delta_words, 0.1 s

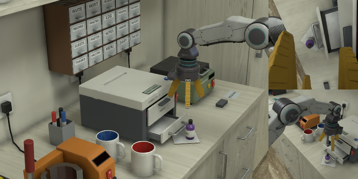R 187 709 1534, 0 100 0, -84 0 54, 100. Camera 1731, -1 39 92, 100 1 0

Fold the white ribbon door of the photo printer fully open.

R left 14 up 1 away 8 tipaway 0
